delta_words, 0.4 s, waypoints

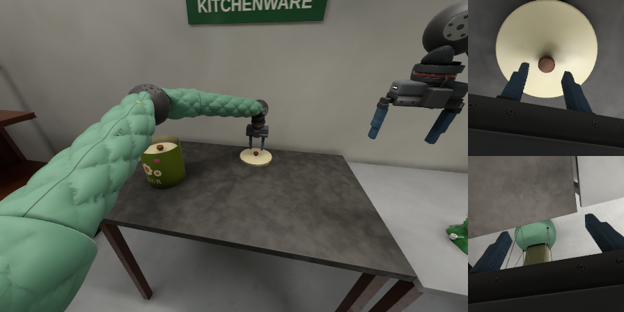R 401 179 388, 0 100 0, 97 0 -23, 110. L 118 456 841, 0 100 0, 97 0 -23, 50. Base. Camera 521, 0 52 86, 100 0 0

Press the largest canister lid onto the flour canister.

R right 0 L down 34
